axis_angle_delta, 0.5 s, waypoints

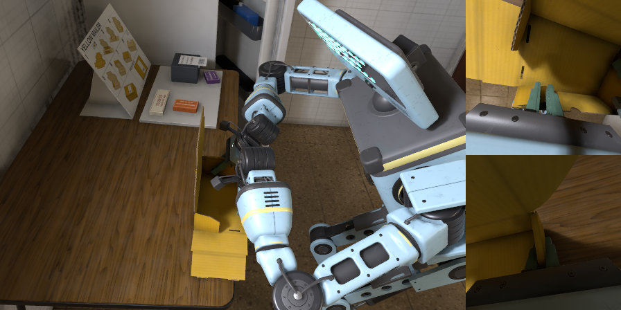R 550 -92 777, 62 1 -79, 1 -100 0, 9. L 469 81 796, 9 -16 -98, 2 -99 16, 12. Base. Camera 533 767 1577, -3 -76 -65, -100 -3 8

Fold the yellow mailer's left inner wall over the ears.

right position: 0.1 0.0 0.0; rotation: 0.14 -0.39 -0.91 0.3; gripper: 0.5
left position: -0.5 6.7 5.0; rotation: -0.81 -0.15 0.56 9.4; gripper: 5.0
base: 0.0 0.0 0.0
